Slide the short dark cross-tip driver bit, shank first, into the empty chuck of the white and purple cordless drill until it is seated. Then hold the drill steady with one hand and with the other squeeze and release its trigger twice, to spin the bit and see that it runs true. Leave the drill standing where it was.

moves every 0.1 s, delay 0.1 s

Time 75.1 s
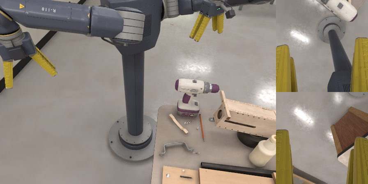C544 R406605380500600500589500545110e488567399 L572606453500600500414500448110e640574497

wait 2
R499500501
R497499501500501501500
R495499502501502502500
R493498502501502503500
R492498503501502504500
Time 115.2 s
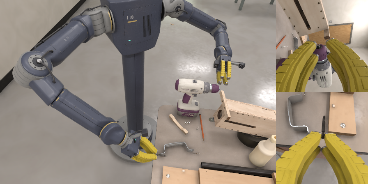C544 R514694357576564489486500401002e408598384 L603657436472503404499400497017e635661578

R511492506 L500495496500506500500
R510493505 L504496498500505500500
R511493505 L503495497500505501500
R511493506500501500500 L502494496500505500500e513467486
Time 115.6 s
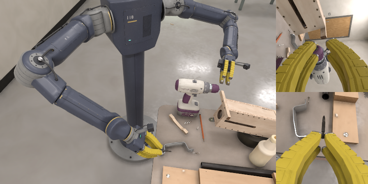C544 R518690359576564489486500401002e410597383 L604655435464503407499400498017e646642573

R510493506 L501496497500505500500e511470487
R511490507 L503494497500506500500
R514487509 L503494495500508500500
R516484512 L501493494500509500500
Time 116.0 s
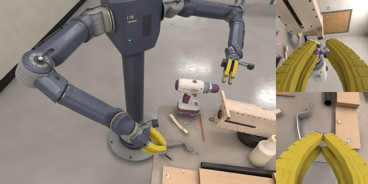C544 R523687362576564489485500401000e411597383 L605652433457502410499400498017e651629568

R512488509 L501494495500507500500
R506494505
R502499501
hold
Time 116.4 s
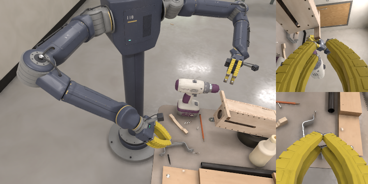C544 R527683365576564489485500401000e412596383 L605650431450502413499400498017e653624563

R500500500
R500501500501502501500
R500502499502504502500
R501504499504508504500
R501506497506511506500
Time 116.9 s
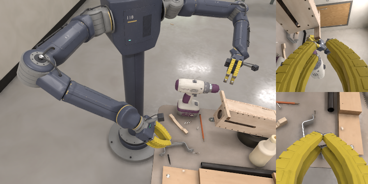C544 R527683365575565487483501402000e412596383 L605650431450502413499400498017e653624563

R502506497508514507500
R502506496509515507500
R502507497509516508500
R501507496508516508500e517498497
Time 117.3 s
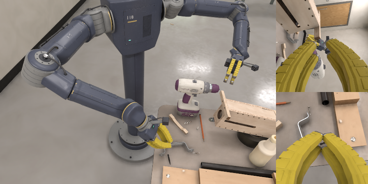C544 R528685364566573482465509407000e417595382 L605650431450502413499400498017e653624563

R501507496508516508500e515503497
R501507496508515508500e514506497
R502507497509515508500e516505497
R502507498509516508500e520501497
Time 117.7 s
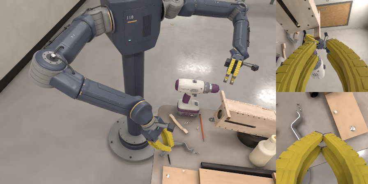C544 R528689362552582478444514418000e424595381 L605650431450502413499400498017e653624563

R502507497508516508500
R502507497508515508500e524497498
R502506496508515508500e521502498
R501506497509516508500e521503499
